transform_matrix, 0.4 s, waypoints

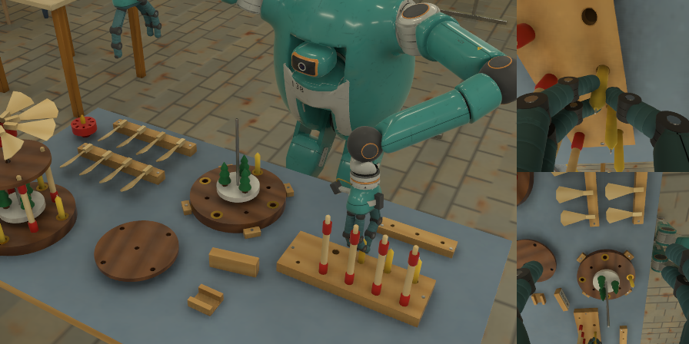R 470 -311 1140, -1 4 -100, -100 -5 0, 115, tips 0 -67 146, 12 65 146, -12 65 147. L 510 323 837, 10 15 -98, -97 22 -7, 2, tips 0 10 144, 12 -11 146, -12 -8 145. Base. Camera 1420 624 1709, -68 -43 -59, -53 85 0
right matrix: 0.045 -0.999 -0.006 0.470 -0.998 -0.045 0.039 -0.311 -0.039 0.005 -0.999 1.140; gripper: 0.115; thumb: 0.000 -0.067 0.146; index: 0.012 0.065 0.146; middle: -0.012 0.065 0.147
left matrix: -0.209 -0.973 0.101 0.510 -0.963 0.223 0.150 0.323 -0.169 -0.066 -0.983 0.837; gripper: 0.002; thumb: 0.000 0.010 0.144; index: 0.012 -0.011 0.146; middle: -0.012 -0.008 0.145
base: 0.000 0.000 0.000

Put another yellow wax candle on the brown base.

right matrix: 0.045 -0.999 -0.007 0.471 -0.998 -0.045 0.039 -0.311 -0.039 0.005 -0.999 1.141; gripper: 0.116; thumb: 0.000 -0.068 0.146; middle: -0.012 0.065 0.146
left matrix: -0.213 -0.972 0.102 0.506 -0.962 0.227 0.150 0.316 -0.169 -0.066 -0.983 0.864; gripper: 0.000; thumb: 0.000 0.004 0.142; index: 0.012 -0.005 0.144; middle: -0.012 -0.006 0.145
